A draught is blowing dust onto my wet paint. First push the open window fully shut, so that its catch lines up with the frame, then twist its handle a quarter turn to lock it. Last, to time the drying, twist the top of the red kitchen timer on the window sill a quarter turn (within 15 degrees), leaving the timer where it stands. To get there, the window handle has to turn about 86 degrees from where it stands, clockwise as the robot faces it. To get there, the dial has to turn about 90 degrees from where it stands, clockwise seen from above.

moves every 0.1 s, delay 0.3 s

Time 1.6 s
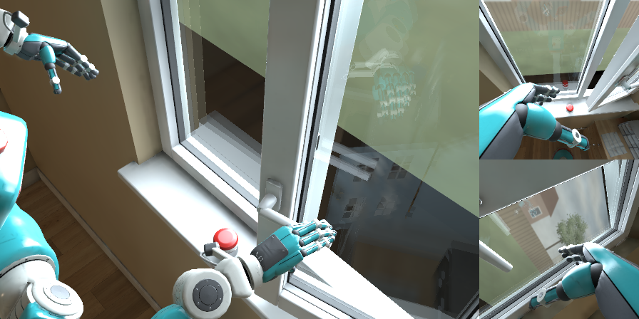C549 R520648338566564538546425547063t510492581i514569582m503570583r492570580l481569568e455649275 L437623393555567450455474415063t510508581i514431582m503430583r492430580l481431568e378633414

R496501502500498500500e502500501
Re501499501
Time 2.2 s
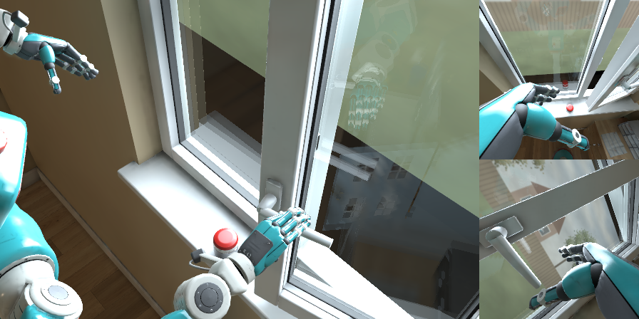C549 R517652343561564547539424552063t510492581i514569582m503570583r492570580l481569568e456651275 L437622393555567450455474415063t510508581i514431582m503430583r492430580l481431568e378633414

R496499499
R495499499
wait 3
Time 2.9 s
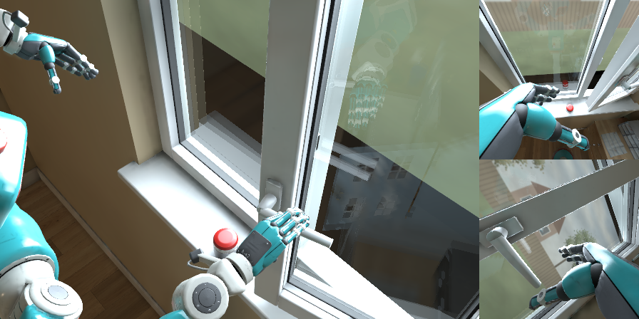C549 R516652343561564547539424552063t510492581i514569582m503570583r492570580l481569568e455651275 L437622393555567450455474415063t510508581i514431582m503430583r492430580l481431568e378633414

R515516513t500506500i500494500m500495500r500495500
R518520515500500499500t500505500i500496500m500495500r500495500
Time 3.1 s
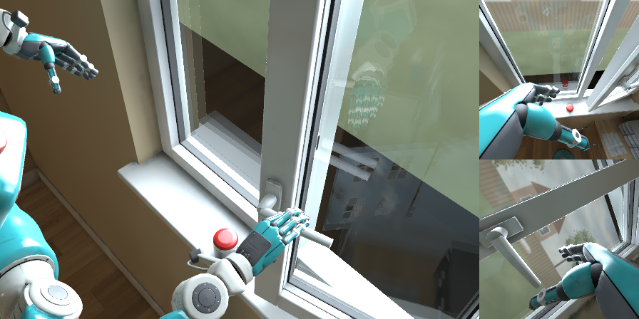C549 R517653344562563547539424552062t510495582i514566583m503567583r492567580l481567569e457651275 L437622393555567450455474415063t510508581i514431582m503430583r492430580l481431568e378633414

R519521516t500504500i500496500m500495500r500495500l500496502
R518521516t500505500i500496500m500495500r500495500l500488503
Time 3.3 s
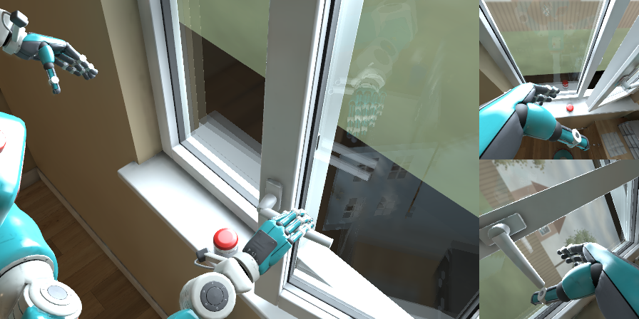C549 R520656346561564547539424552057t510498582i514564583m503565583r492565580l481565569e462655277 L437622393555567450455474415063t510508581i514431582m503430583r492430580l481431568e378633414

R516518514t500505500i500496500m500495500r500495500l500492502
R513516512t500504500i500496500m500495500r500495500
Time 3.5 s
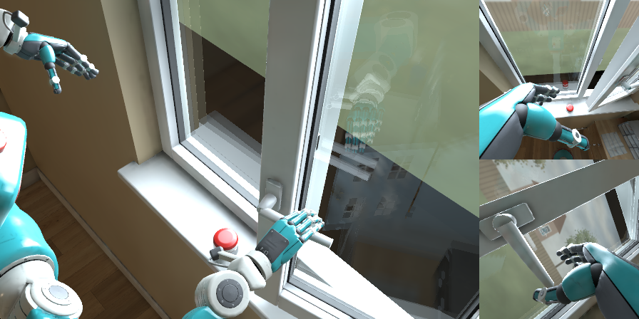C549 R526661350562563547539424552050t510501582i514561583m503561583r492561580l481563571e467661280 L437622393555567450455474415063t510508581i514431582m503430583r492430580l481431568e378633414

R510514510t500505500i500496500m500495500r500495500l500496500
R508511509500501499500t500504500i500496500m500495500r500495500l500495500
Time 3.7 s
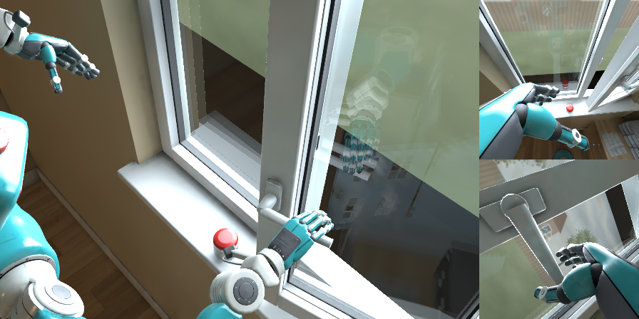C549 R530665353562563547539424552044t510504582i514558583m503558583r492558580l481555572e471667283 L437622393555567450455474415063t510508581i514431582m503430583r492430580l481431568e378633414

R507506512501504499500t500504500i500496500m500495500r500495500l500495500
R508502516501507500500t500504500i500495500m500495500r500495500l500495500
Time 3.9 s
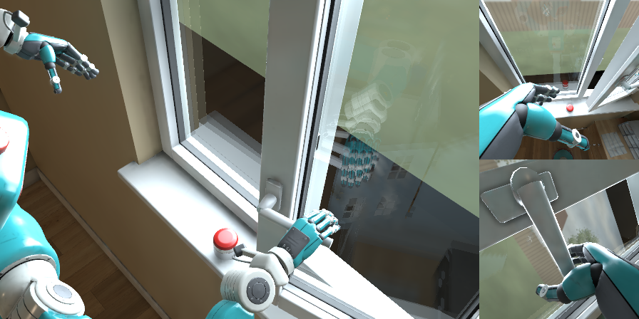C549 R532668355562563547539424552040t510506582i514556583m503556583r492556580l481555572e474672286 L437622393555567450455474415063t510508581i514431582m503430583r492430580l481431568e378633414

R512500523500509500500t500499500i500495500m500495500r500495500l500495500
R517500529499511500500i500494500m500495500r500495500l500495500
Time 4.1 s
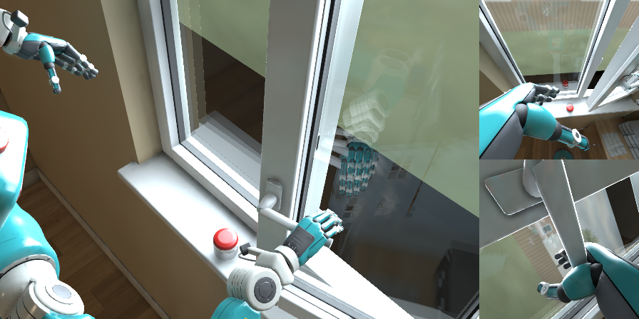C549 R534669357563562546539423550035t510508582i514554583m503552583r492552580l481551572e476676290 L437622393555567450455474415063t510508581i514431582m503430583r492430580l481431568e378633414

R518500529500511500500i500494500m500495500r500495500l500495500
R516500524500510500500i500494500m500495500r500495500l500495500
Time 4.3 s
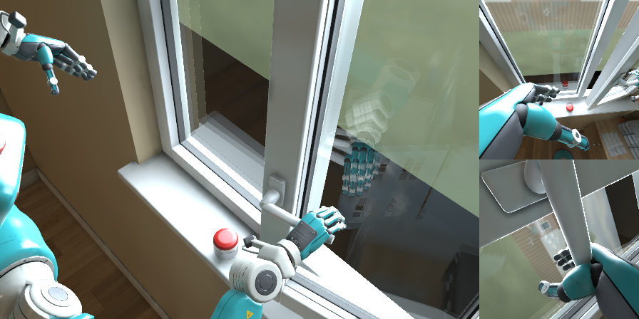C549 R537669361566562542542423548031t510509582i514550583m503549583r492549580l481548572e479681297 L436622392555567451454475415063t510508581i514431582m503430583r492430580l481431568e378633414

R511499516500507500500i500494500m500495500r500495500l500494500
R506499509500505500500i500494500m500495500r500495500l501494500
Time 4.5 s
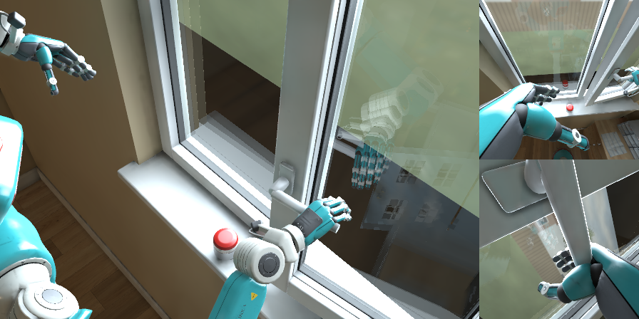C549 R541669367569562537546423544029t510507582i514547583m503546583r492546580l481545572e482684306 L436622393555567450455474415063t510508581i514431582m503430583r492430580l481431568e378633414

R502499504500504499500i500494500m500495500r500495500l501494500
R501498502500503499500i500494500m500495500r500495500l500494500
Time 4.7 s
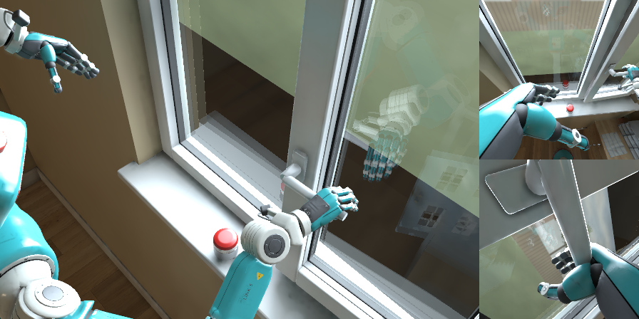C549 R545669372571563532549424541025t510507582i514542583m503542583r492542580l481540572e483685312 L437623394555567450455474415063t510508581i514431582m503430583r492430580l481431568e378633414

R501498502500503500500i500493500m500495500r500495500l500500499
R501499502i500494499m500495500r500495500l500501500
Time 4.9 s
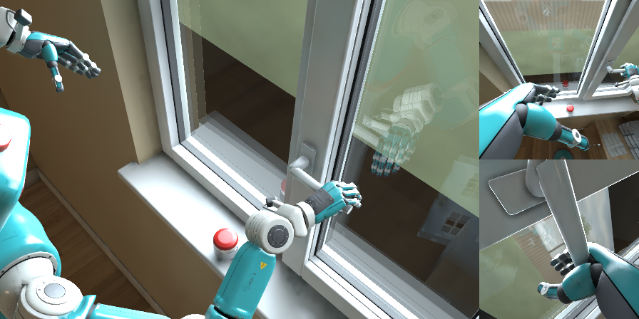C549 R546669373572563531550423540023t510507582i514539583m503540583r492540580l482538572e483685314 L437622394555567450455474415063t510508581i514431582m503430583r492430580l481431568e378633414

R501500504500502500500t500504500i500497499m500498500r500494500l500501500
R502500504t501519497i499493497m500497498r500494500
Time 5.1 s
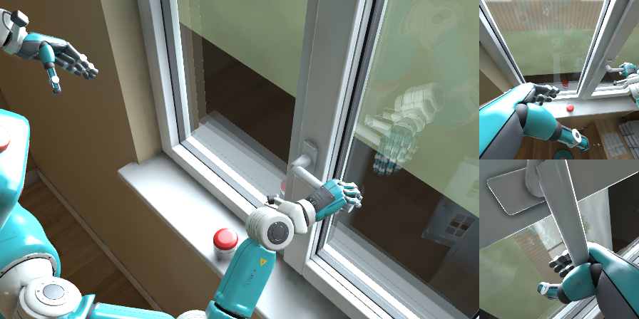C549 R546669373572563529551424540019t510507582i514536583m503537583r492537580l482535572e483685316 L436622393555567451454474415063t510508581i514431582m503430583r492430580l481431568e377633414

Rt503532490i499487493m500494496l500498499
R500500503t505536482i499484489m501492494l501498499
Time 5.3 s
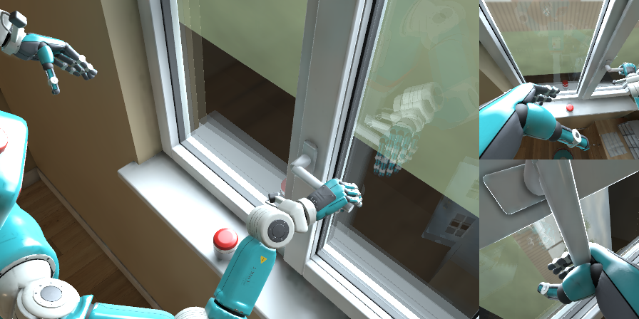C549 R547669374573563528552424539014t510509582i514532582m503534583r492533581l482537572e483685318 L436622392555567450454474415063t510508581i514431582m503430583r492430580l481431568e378633414

R501499503500501500500t504525485i499488491m501495496
Rt506523486i498484490m501493498r500499500
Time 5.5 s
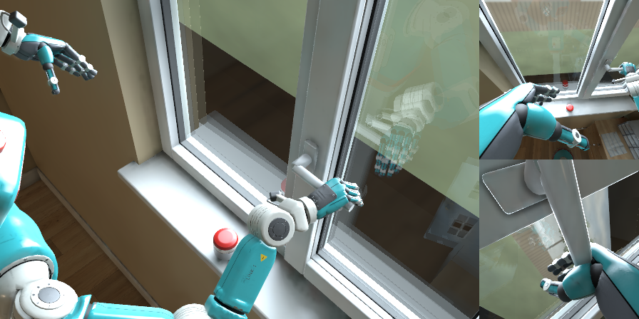C549 R547669373573563528551423539000t510522580i513527580m503532581r492530581l482536572e483685319 L436622392555567450454475415063t510508581i514431582m503430583r492430580l481431568e378633414

Rt505518491i498488493m501493499r500499500
Rt504510496i499492496m499495499l500501500
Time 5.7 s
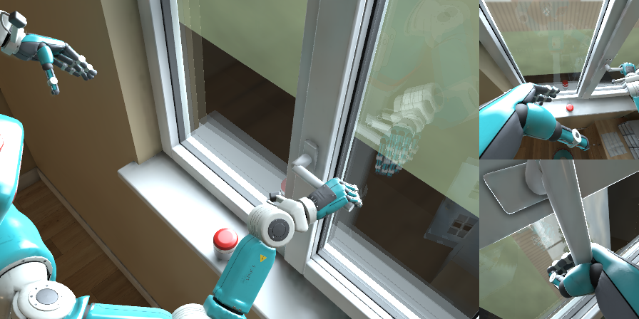C549 R547669373573562528551423538000t508528577i513526579m502531579r492530581l482535571e483685319 L436622392555567450454474415063t510508581i514431582m503430583r492430580l481431568e378633414

R500501503501500503500t502501500i500499500m499499501l500501501
R500505504504500506500t501493502i501503501m500502501l500502501
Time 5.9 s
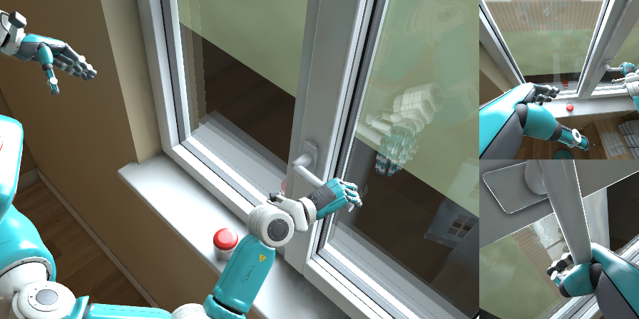C549 R547669374573562528551423538000t508527578i513525580m503529581r492529581l482535571e483685319 L436622392555567450454474415063t510508581i514431582m503430583r492430580l481431568e378633414

R499509505508501509500i501502501
R498514506511501512500t503509496i500495497m501498498l500499500
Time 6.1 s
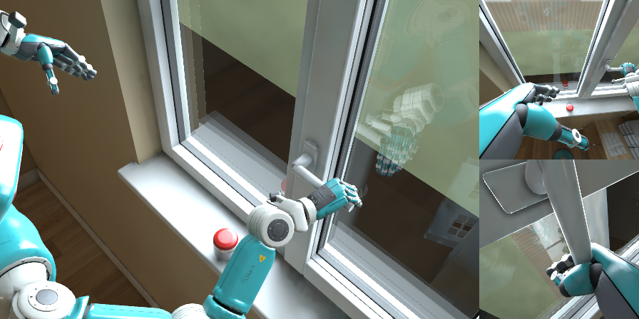C549 R547669374573562529551423538000t508526579i513526580m502529581r492529581l482535572e483685319 L436622392555567451454474415063t510508581i514431582m503430583r492430580l481431568e378633414

R498519507513500513500t505523488i498489493m501494496
R497523508514501513500t506528483i498485490m501492495l501496499
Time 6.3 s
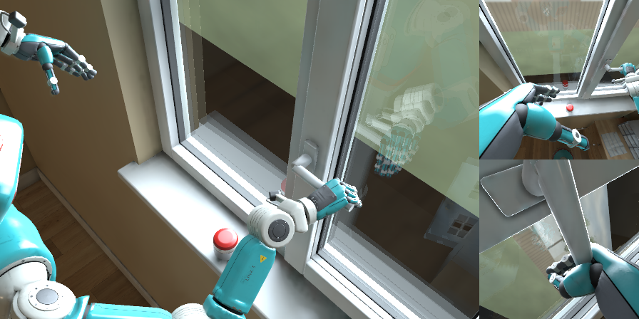C549 R546670374569564532555424533000t507521580i514527580m502530582r492529581l482538572e483685320 L436622392555567451454475415063t510508581i514431582m503430583r492430580l481431568e378633414

R496523509514501514500t507525485i498486490l502495499
R495522510515501514500t507524485i497487490m501489494
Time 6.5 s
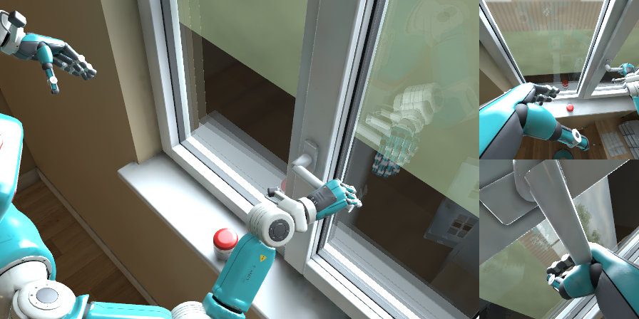C549 R545672375563568538562427528000t507525579i513525580m503530581r492529581l480540573e483686320 L436622392555567450454474415063t510508581i514431582m503430583r492430580l481431568e378633414

R494522512515502513500i498490492m502487494l502496499
R493521513516502514500i498491493m502486493e495512504
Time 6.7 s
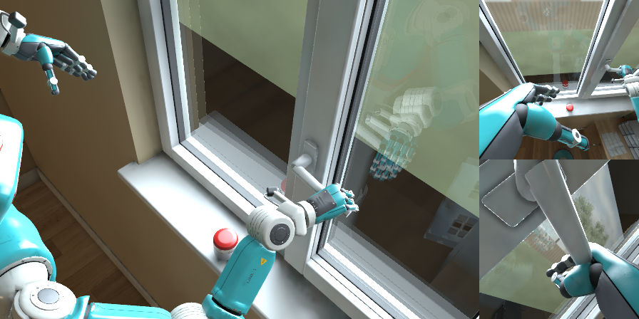C549 R544675376554570546571432520000t507529577i512520577m502532583r492529581l481540573e482688321 L436622392555567451454475415063t510508581i514431582m503430583r492430580l481431568e378633414

R492520514516502514500t507522486m502485492l501496499
R491519515515502513500m503485491l501497499
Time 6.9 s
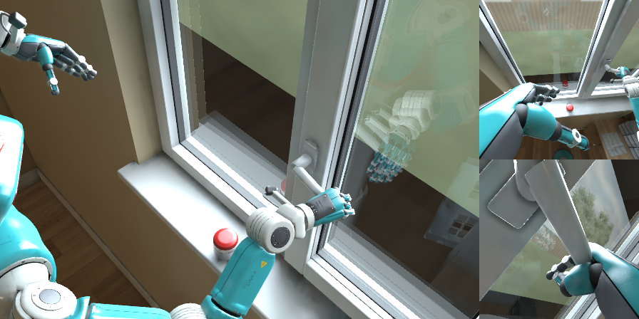C549 R543677377550570551575436515000t507531577i512520577m502532584r492529581l481540573e481690322 L436622392555567451454475415063t510508581i514431582m503430583r492430580l481431568e378633414

R490518516515502514500
R489517517516501514500l501497499
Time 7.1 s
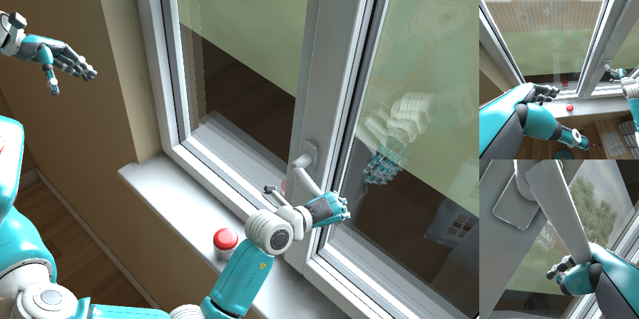C549 R542680379543569558581442509000t507532577i512521577m502532585r492529581l482540572e481691322 L436622392555567451454475415063t510508581i514431582m503430583r492430580l481431568e378633414

R488516519516501514500l500498500
R488515519516502514500l500498500
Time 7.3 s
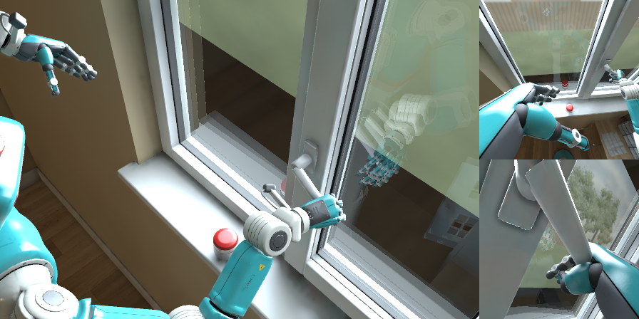C549 R540682380537567564586449504000t507534576i512520577m502533585r492529581l482541572e480693323 L437622392555567451454475415063t510508581i514431582m503430583r492430580l481431568e377633414

R487514520516502514500t506516489
R486513521515501515500
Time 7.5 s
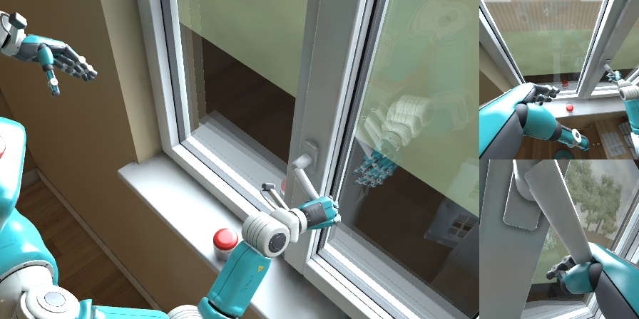C549 R538684383529562573591459498000t508536575i512521577m502530584r492529581l482542572e479695324 L437622391555567451455475415063t510508581i514431582m503430583r492430580l481431568e377633415

R485511522515501515500l501497500
R485509522516502514500
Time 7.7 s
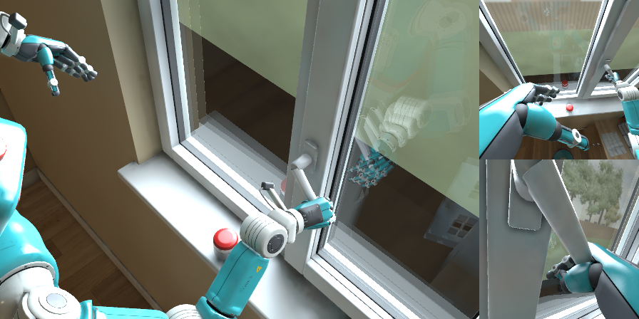C549 R536685384525559577594466495000t508536575i512520577m502529583r492529581l481542572e478697326 L437622392555567451455475415063t510508581i514431582m503430583r492430580l481431568e377634415

R485508523516502514500
R484507524515501515500l500497499
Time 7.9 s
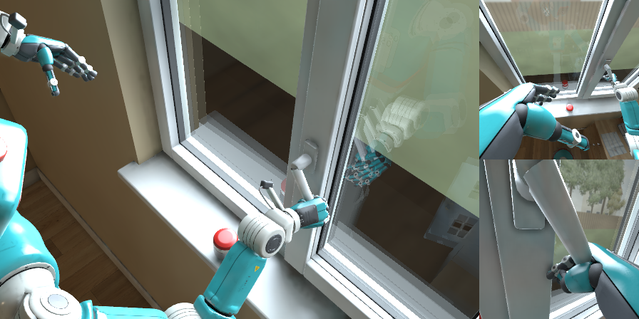C549 R534686387518552584597478492000t508536575i512520577m502529583r492529581l482543572e476698328 L437622391555567451455475415063t510508581i514431582m503430583r492430580l481431568e376634415

R483505524515501515500
R483503524515501515500
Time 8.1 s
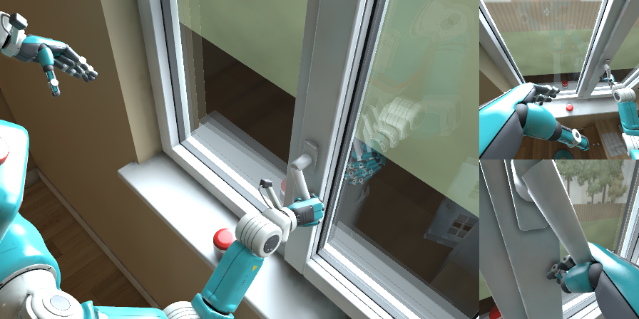C549 R532686389515546587598485490000t508536575i512520577m502529583r492529581l482544572e475700330 L437622391555567451455475415063t510508581i514431582m503430583r492430580l481431568e376634415

R484502524514501514500l500498500
R484500523513502513500
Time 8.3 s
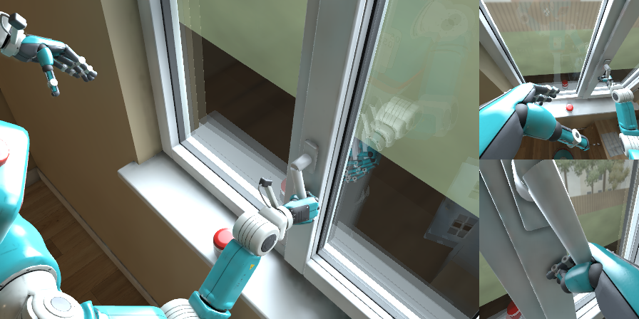C549 R530686391511539592599496490000t508536575i512520577m502529583r492529581l482543572e473701332 L437622391555567451455475415063t510508581i514431582m503430583r492430580l481431568e376634415

R486500522511502511500
R488500520509501509500
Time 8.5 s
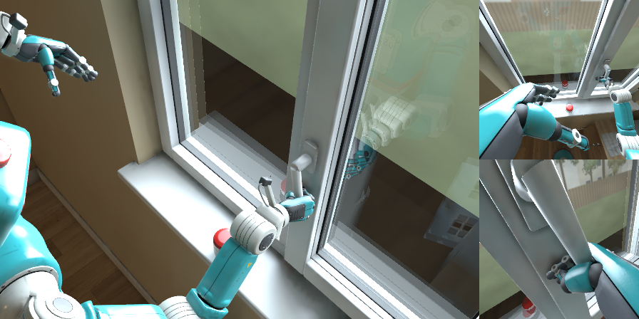C549 R528686393507531595599506490000t508536575i512520577m502529583r492529581l481543572e472703334 L437622391555567451455475415063t510508581i514431582m503430583r492430580l481431568e375635415

R489500518506501506500l501498500
R492500516503501504500
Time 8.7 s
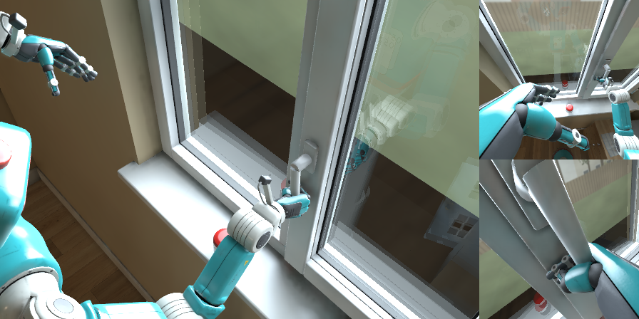C549 R526685395506523597598515491000t508536575i512520577m502529583r492529581l481544572e470704336 L437622391555567451455475415063t510508581i514431582m503430583r492430580l481431568e375635416

R493501514
hold
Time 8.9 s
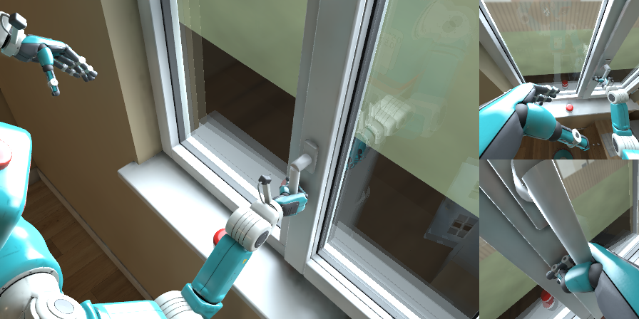C549 R525685396505520598598518492000t508536575i512520577m502529583r492529581l481544572e469704337 L437622391555567451455475415063t510508581i514431582m503430583r492430580l481431568e375635416

Rl500498500
R494501512t505515491i498492494m503490493
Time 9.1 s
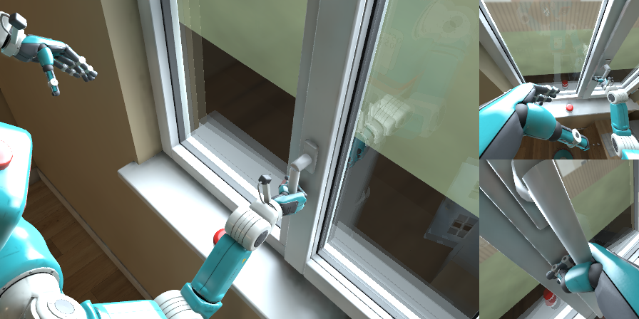C549 R525685396504519598598518492000t508536575i512520577m502529583r492529581l482544572e469704337 L437622391555567451455475415063t510508581i514431582m503430583r492430580l481431568e375635416

R495500504498501499500t503505499i501504502m500500498r498509502l499504501
R497500494497501496500t501478508i503527508m499521503r496526503l499514500e508501478
R498505488498501496500t501461507i503543505m499537501r500536500l500517498e506504475
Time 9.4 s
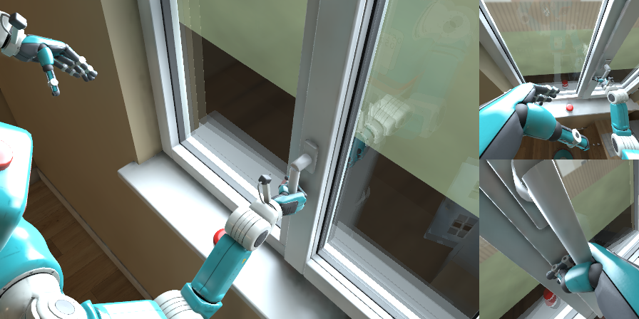C549 R525685396504520598598518492000t508536575i512521577m502529583r492529581l481545572e469704337 L437622392555567451455475415063t510508581i514431582m503430583r492430580l481431568e375635416

R497512483t500457504i500541502m501537499l500515496
R501520480t502470498i499535499m501535497r501525497l500511496
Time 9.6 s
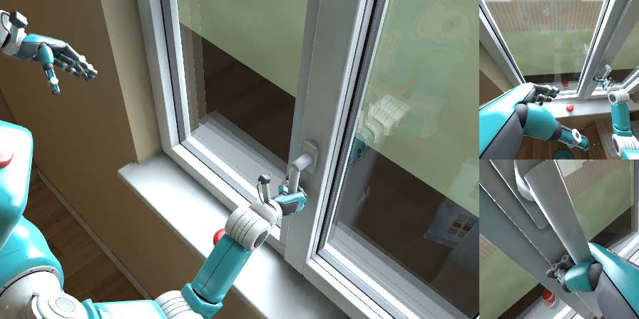C549 R525685396504522597599515492000t508534577i514527580m501533583r490539583l480551573e470704335 L436622394555567450455474415063t510508581i514431582m503430583r492430580l481431568e375635416

R506526481t501488497i498531493m502525494r502516496l501508496
R508530484500500501500t501497499i498525491m503518494r501506498l501503498
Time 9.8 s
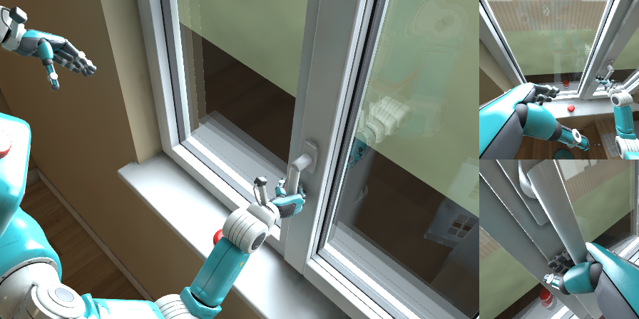C549 R522687393505523597599513492037t509504584i515547585m501553585r490559583l481563570e470706330 L434622395556567450455474415063t510508581i514431582m503430583r492430580l481431568e376634415

R505531488499498499500i499518491m502507498r501500500
R499526493496495496500m500499501
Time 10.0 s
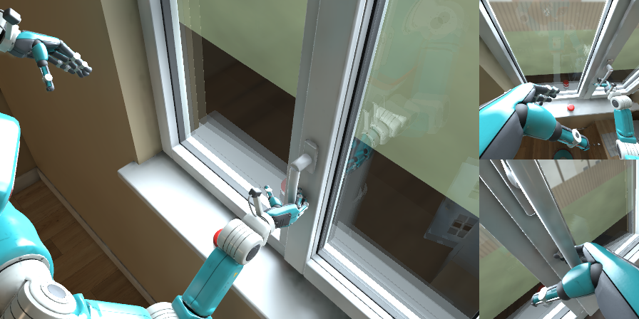C549 R523693389505522597599513492063t510492581i513568583m503574580r492572580l481570567e469709326 L435622393555567450454474415063t510508581i514431582m503430583r492430580l481431568e378633414

R493519498494491493500i500508495m499495503l500499501
R488513502493487490500i500504498m499493503
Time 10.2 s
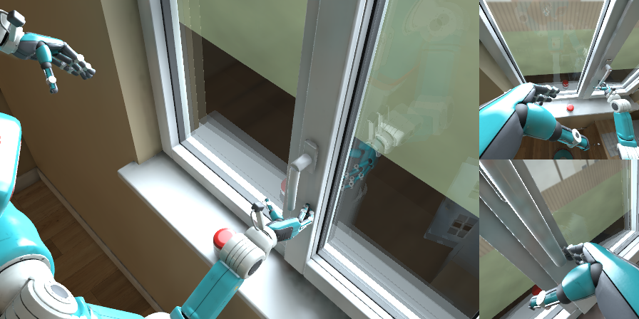C549 R524698387504523597599513493063t510492581i513575580m504578579r492572580l482569567e467711323 L436622393555567450454474415063t510508581i514431582m503430583r492430580l481431568e378633414

R485509504493486489500i501500500m499495502
R485506504492485489500i501497501l500501500
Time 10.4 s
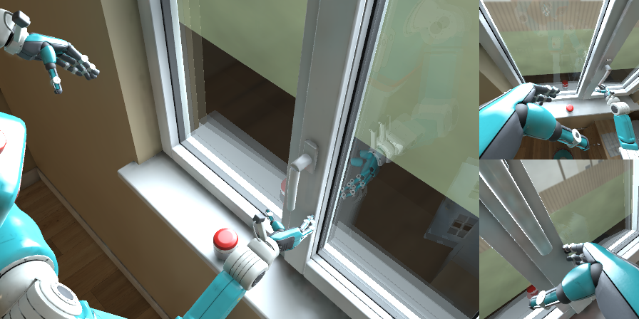C549 R523703386500527596600508498063t510492581i513579577m503575581r492570580l482569567e467711320 L437622393555567450454474415063t510508581i514431582m503430583r492430580l481431568e378633414

R486504504492485489500i501492504
R486502503492486489500i501492504m500499500
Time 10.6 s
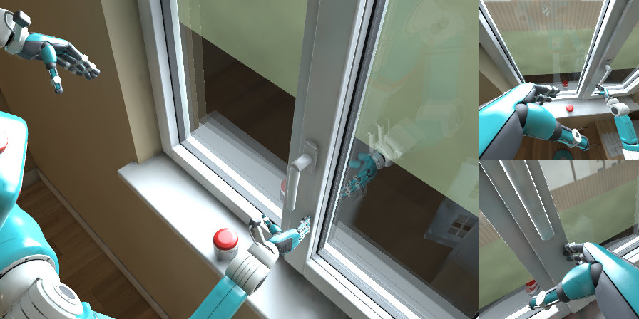C549 R520705387493532594600500508063t510492581i513580577m503572582r492570580l482568568e468710317 L437622393555567450455474415063t510508581i514431582m503430583r492430580l481431568e378633414

R486502503493486489500i500493503
R487502504492486489500i500496502
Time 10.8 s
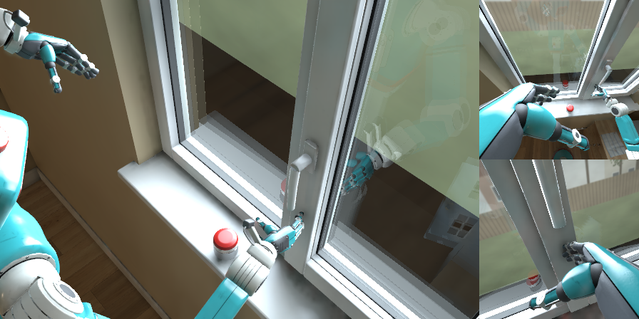C549 R518707389485539591598493519063t510492581i514576579m503571582r492570580l482568568e469708315 L437622393555567450455474415063t510508581i514431582m503430583r492430580l481431568e378633414

R487501506492486489500
R487501507492486489500
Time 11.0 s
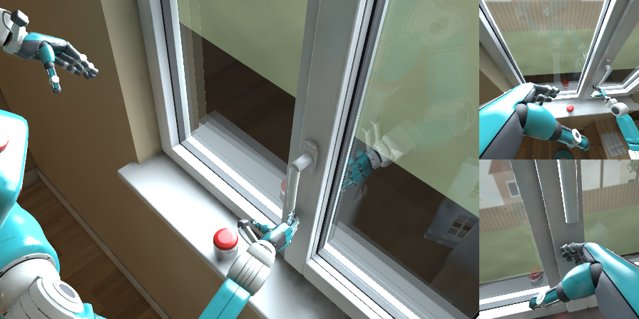C549 R515707389479545587595486529063t510492581i514571581m503570582r492570580l482568568e471707313 L437622393555567450455474415063t510508581i514431582m503430583r492430580l481431568e378633414

R487501507492486489500
R488501507492486489500
